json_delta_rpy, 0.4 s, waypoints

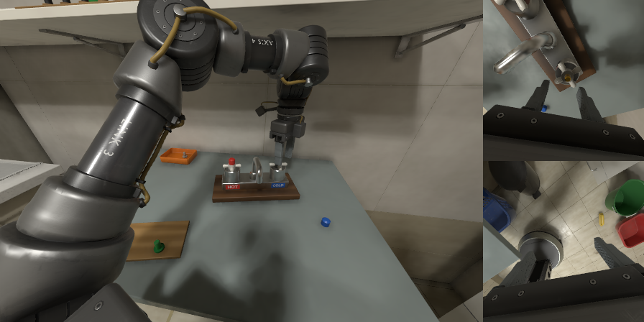R 400 -377 118, 0 0 -100, 0 -100 0, 110. L 571 159 132, -1 -1 -100, 98 -20 0, 52. Base. Head 31 29. Camera 128 46 367, 75 45 -49, 51 -86 0

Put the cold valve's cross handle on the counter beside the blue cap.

{"right": {"position": {"x": -0.1, "y": 0.3, "z": 0.0}}, "left": {"position": {"x": 7.4, "y": 16.3, "z": 3.4}, "rotation": {"roll": 0.2, "pitch": -0.4, "yaw": -0.1}}, "base": {"forward": -0.1, "left": 0.0, "turn_left": 0.0}, "head": {"pan": -0.1, "tilt": 0.0}}
